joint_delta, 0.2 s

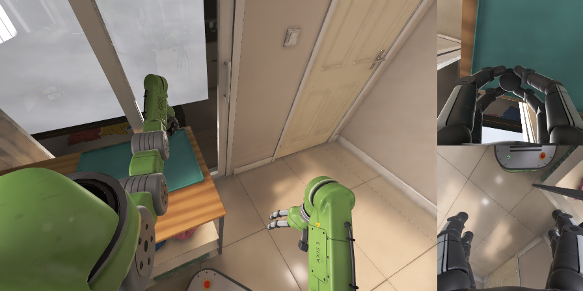R joints -15 -52 96 74 105 165 30, 369 -120 59, 0 0 -100, 0 100 0, 126, tips 18 -74 147, 18 74 147, -18 74 147, -18 -74 147. L joints 35 54 22 32 128 138 65, 584 545 99, 0 0 -100, -88 48 0, 10, tips 19 12 145, 18 -13 145, -18 -13 145, -18 12 145. Torso joints 631. Base. Head 25 46. Camera 106 36 659, 63 29 -72, 42 -91 0

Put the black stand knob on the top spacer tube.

L500508497493498502498490t499487495i500519492m500518491r500482491 B500500500 E499500
